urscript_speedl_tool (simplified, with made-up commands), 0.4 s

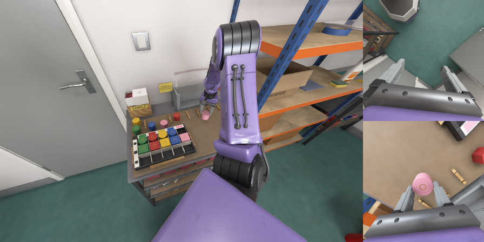R 157 516 570, 0 100 1, -95 0 33, 49. L -548 279 -149, 0 100 0, -64 0 -77, 94. Base. Head -50 47. Camera 1379, 0 73 69, 100 0 0

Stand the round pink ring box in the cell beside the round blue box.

right: speedl(in_tool([0.184, 0.143, -0.024, 0.00, 0.00, 0.00]), a=5)
right: rq_move(137)
left: speedl(in_tool([0.000, 0.000, 0.000, 0.00, 0.00, 0.00]), a=5)
left: rq_move(0)
set_base([0.000, 0.000, 0.000])
set_head([0.00, 0.00])
